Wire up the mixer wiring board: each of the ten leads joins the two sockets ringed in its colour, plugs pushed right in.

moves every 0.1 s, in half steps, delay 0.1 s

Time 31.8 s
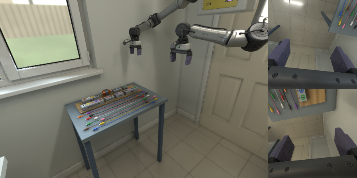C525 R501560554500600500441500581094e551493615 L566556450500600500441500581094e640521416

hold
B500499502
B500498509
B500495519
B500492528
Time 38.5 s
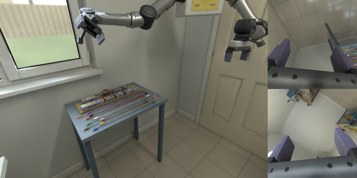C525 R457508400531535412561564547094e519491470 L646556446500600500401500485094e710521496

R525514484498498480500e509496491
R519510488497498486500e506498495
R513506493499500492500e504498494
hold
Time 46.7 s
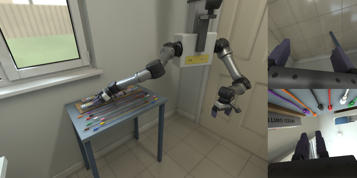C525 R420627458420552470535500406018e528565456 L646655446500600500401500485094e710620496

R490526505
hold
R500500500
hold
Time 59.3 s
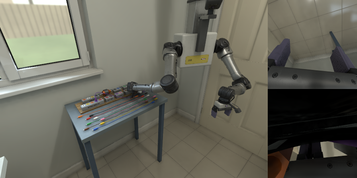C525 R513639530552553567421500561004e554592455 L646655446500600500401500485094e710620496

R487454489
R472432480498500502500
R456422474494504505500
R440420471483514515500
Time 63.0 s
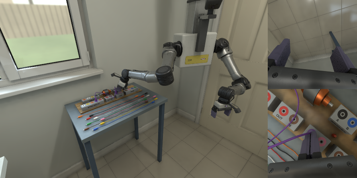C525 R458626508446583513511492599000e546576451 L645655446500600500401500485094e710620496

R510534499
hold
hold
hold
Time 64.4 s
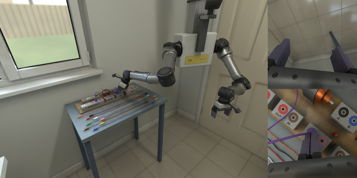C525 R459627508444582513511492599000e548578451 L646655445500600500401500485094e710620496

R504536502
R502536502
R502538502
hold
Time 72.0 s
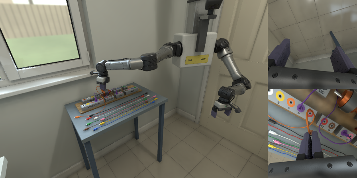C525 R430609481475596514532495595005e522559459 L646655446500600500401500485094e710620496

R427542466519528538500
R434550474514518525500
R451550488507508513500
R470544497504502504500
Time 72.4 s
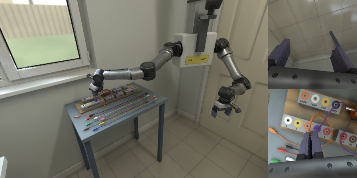C525 R416617474457585530549494587005e516573465 L646655446500600500401500485094e710620496

R486528501
R496512500500500500500
hold
hold
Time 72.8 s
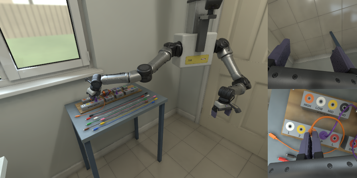C525 R413622474457585531550494587005e514575467 L646655446500600500401500485094e710620496

R502508500
R502514500
R502516500
R500516500
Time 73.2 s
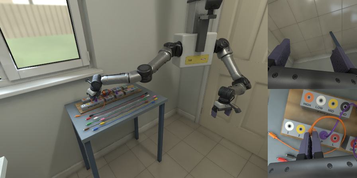C525 R413624474457585531550494587005e514576468 L646655446500600500401500485094e710620496

R500516500
R500516500
R502516500
R504520500
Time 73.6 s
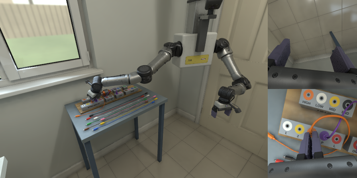C525 R413626474457585531550494586005e514578468 L646655446500600500401500485094e710620496

R506524499
R508530499
R510528499
R510528499
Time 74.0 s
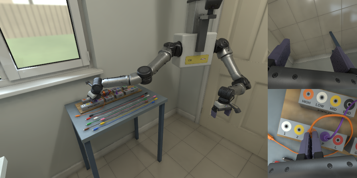C525 R413628474455583532550494586005e515580468 L646655446500600500401500485094e710620496

hold
hold
hold
R506516501498500496500
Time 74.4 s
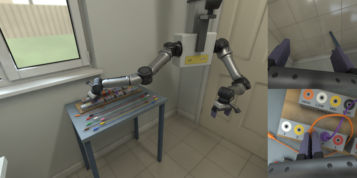C525 R413628474455583532550494586005e515580468 L645655445500600500401500485094e710620496

R502506500500500498512e492492503
R500502500
hold
hold
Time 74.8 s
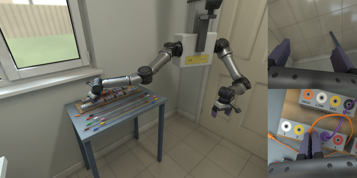C525 R413628474455583533550494586006e514579468 L646655446500600500401500485094e710620496

R500502500498500500500
hold
R502498498
R510488495500500498500
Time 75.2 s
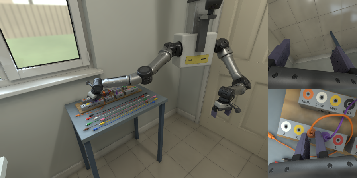C525 R413628474455583532550494586017e515579468 L646655446500600500401500485094e710620496

R519472490498500496500
R523444484
R522420482500500502500
R517422485502500502500
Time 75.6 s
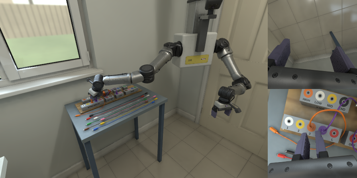C525 R418615471455584531550495586017e519574463 L646655446500600500401500485094e710620496

R513442489502500502500
R506470495
hold
hold
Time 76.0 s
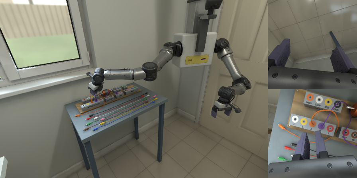C525 R419609470455583532550494586017e522570461 L646655446500600500401500485094e710620496

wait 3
R500502500498502502500e500494498
R496504496496504504500
R495508492489510507500
R491514487483516511500
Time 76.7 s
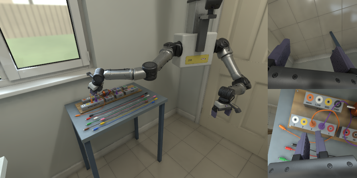C525 R419610469454583531552497585017e521570461 L646655446500600500401500485094e710620496

R487520483475520516500
R484522481468526519500
R482524476462532521500e496504504
R480528472456536520500e496500504
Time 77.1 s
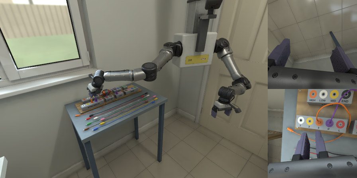C525 R416614466449583523565520574017e521572461 L646655446500600500401500485094e710620496

R480528470450540522500
R480528470444544523500
R478526470440548523500
R478526470436552521500
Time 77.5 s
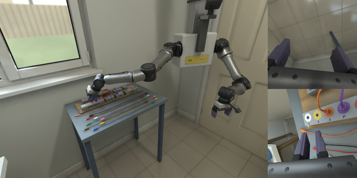C525 R412620460440580509576553538017e520573462 L646655446500600500401500485094e710620496

R478524470432554518500
R480520472428554516500
R482518476429554514500
R484516479429554512500
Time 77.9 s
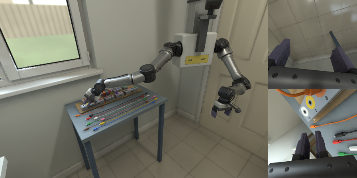C525 R407625454431573496572566477017e518575464 L646655446500600500401500485094e710620496

R483516483429552510500
R485512487431548510500e498510506
R487510491435546509500e499514506
R491510493439542505500e498512506
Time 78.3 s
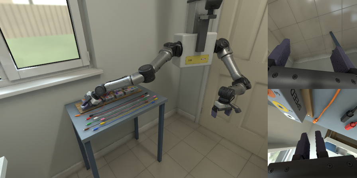C525 R404627451423563488549545425017e518577465 L646655446500600500401500485094e710620496

R490508495446538503500e498506506
R492504497453532504500e498506504
R494504499462526503500e498508504
R496504500470520501500
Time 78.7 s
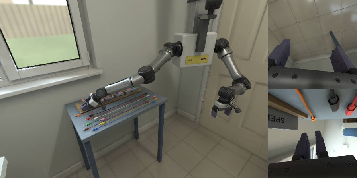C525 R402629450418556486525513404017e517578466 L646655446500600500401500485094e710620496

R496504500478514502500
R498500500488508501500
hold
R500500500
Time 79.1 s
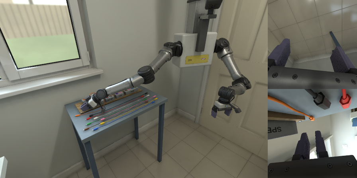C525 R402629450416553486516500401017e517577466 L646655446500600500401500485094e710620496

R500502500500500500500
R500500500
hold
Re494482498
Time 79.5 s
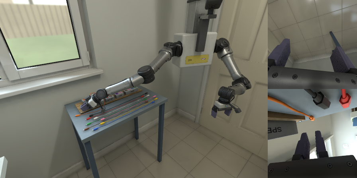C525 R401629450416553486516500401017e516577466 L646655446500600500401500485094e710620496

Re484464499
Re482458500
Re482462502
Re486472503
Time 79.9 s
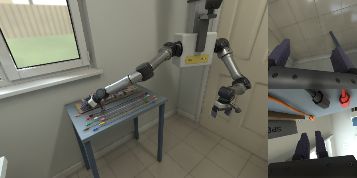C525 R401629450416553486516500401017e513570466 L646655446500600500401500485094e710620496

Re486474505
Re488480505
Re488482505
hold
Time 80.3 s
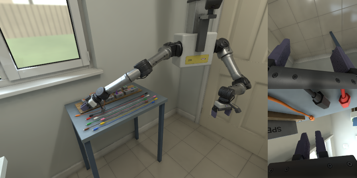C525 R401629450416553487516500401017e511566467 L646655446500600500401500485094e710620496

Re494490503
Re494490503
Re494490503
Re492492503
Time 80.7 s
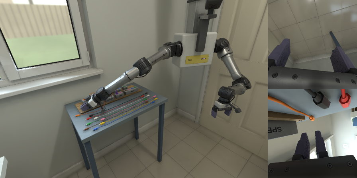C525 R402629450416553487516500401017e510564468 L646655446500600500401500485094e710620496

R498500500500500502500e492492505
hold
hold
Re494488505
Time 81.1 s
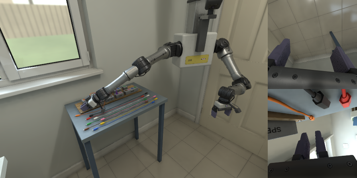C525 R401630450416553487516500401017e509563469 L646655446500600500401500485094e710620496

hold
hold
R500500502e494490505
Re491486507
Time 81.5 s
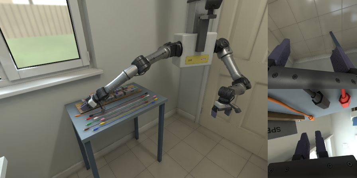C525 R402630450416553486516500401017e507561470 L646655446500600500401500485094e710620496

hold
R488504499500502500496
R468514495500504500500
R458524494500506500500
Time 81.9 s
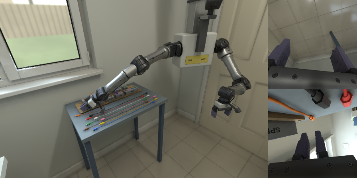C525 R398631449416553488514500401017e506565472 L646655446500600500401500485094e710620496

R460528493e485612555
R475532492500502500500e476594568
R491534493e473560564
R496526498e474532552
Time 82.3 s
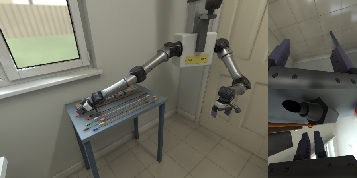C525 R393637448416553490512500401013e502583484 L646655446500600500401500485094e710620496

R498518498500500500500
R500516498498500500487
R500516500
hold
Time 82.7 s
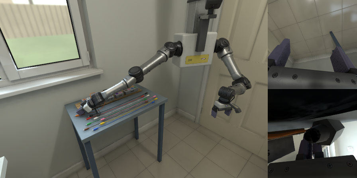C525 R392638450416554493510503401000e499584488 L647655446500600500401500485094e710620496

R499498494500500500505
hold
hold
R498500504
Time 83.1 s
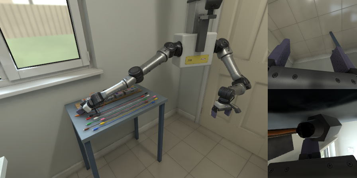C525 R392637449416554494509503401000e499585487 L646655445500600500401500485094e710620496

hold
R498496498
R508488497498502500500
R520478498496504500500
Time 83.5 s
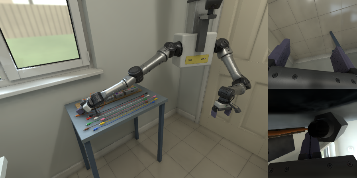C525 R392636449416554493509502400000e501584485 L646655446500600500401500485094e710620496

R530474499496506502517e557470419
R534470501498508502500e554466430
R540470503498510502500
R532478503498508500500
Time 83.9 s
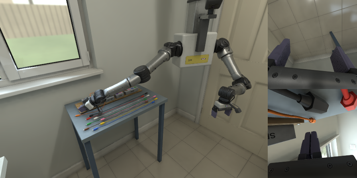C525 R399630449415553496504500400010e512576469 L646655446500600500401500485094e710620496

R516490499498504500500
hold
hold
hold
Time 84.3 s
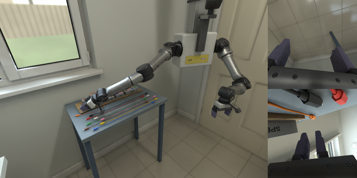C525 R401629449415553497502499400017e514574467 L646655446500600500401500485094e710620496

hold
R502512504500492500513
R503522508502484500500
R503526512502484500500
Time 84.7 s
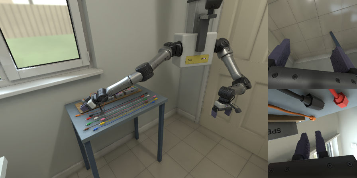C525 R402631450415553493508499400017e511568468 L646655446500600500401500485094e710620496

R506522504502484500500
R506512499500488500500
R504504496
hold
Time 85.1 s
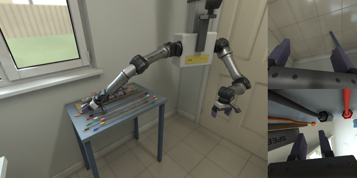C525 R403634450416552486516500401030e505560472 L646655446500600500401500485094e710620496

hold
hold
hold
R500500500
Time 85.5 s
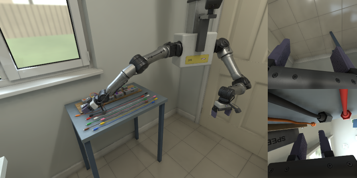C525 R403634450416553486516500401030e505560472 L646655446500600500401500485094e710620496

R500500500500500500483
R496504498500498500500
R492506497500496500500
R490508499500496500500e495514510
R492508499500494500500e498516506
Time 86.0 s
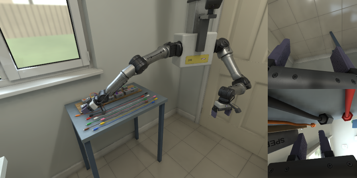C525 R401635450416553485518500402023e503562474 L646655446500600500401500485094e710620496

R494508498500494500500e498518504
R494510496500494500500e498518506
R494510498500496500500e498518506
R496512500e499516506
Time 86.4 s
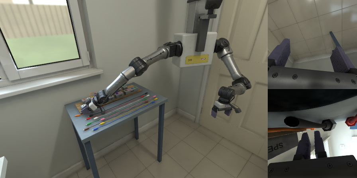C525 R400637450417553482522500402013e503566475 L646655446500600500401500485094e710620496

R500512502e502516502 L500500500
R500512500e502516502
R500510498e502514502
Re502508500
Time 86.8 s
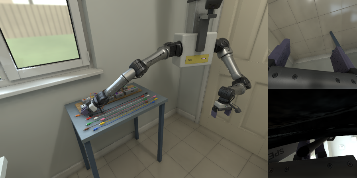C525 R400640450417553482522500402013e503569475 L646655446500600500401500485094e710620496

R500502500
hold
R500500500500500500487
hold
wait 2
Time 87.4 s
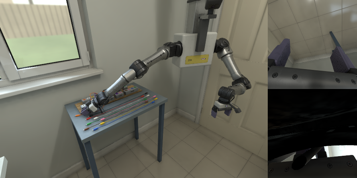C525 R400640450417553482522500402012e504569475 L646655446500600500401500485094e710620496

hold
hold
hold
R502498498
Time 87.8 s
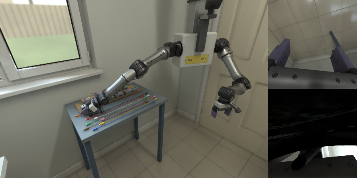C525 R400640450417553482522500402002e504569475 L646655446500600500401500485094e710620496

R506496497
R509496493
R509498493
R511500493
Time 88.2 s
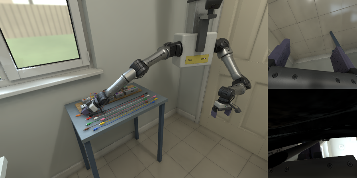C525 R401639448417553481522500402002e505568474 L646655446500600500401500485094e710620496

R510502495
R508502495500500500514
hold
hold
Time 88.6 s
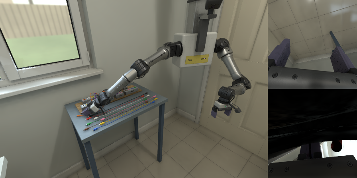C525 R403639447417553481522500402002e506568472 L646655446500600500401500485094e710620496

hold
hold
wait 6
R500500502
hold
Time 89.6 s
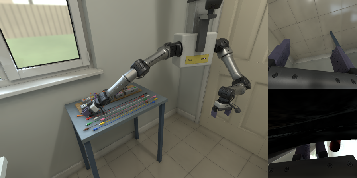C525 R403639448417553481522500402016e506568472 L646655446500600500401500485094e710620496

hold
hold
R484500499500506500500
R470498497500514500500
R466496497500516500500
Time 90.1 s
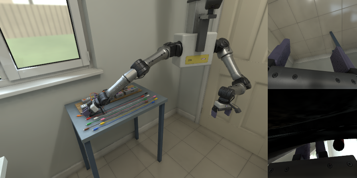C525 R401639448416553484519500402016e507574474 L646655446500600500401500485094e710620496

R476500494498514500500
R484504497
R492504497500504500500
hold
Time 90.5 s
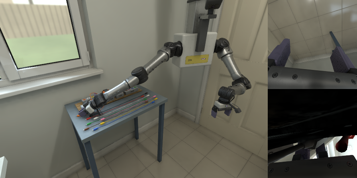C525 R396640447416553491511499401016e505584480 L646655446500600500401500485094e710620496

R498500498500502500500
hold
R500500500500500500485
hold
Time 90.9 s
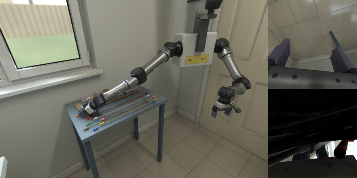C525 R396639447415553492509500400016e504584481 L646655446500600500401500485094e710620496

hold
hold
hold
hold
hold
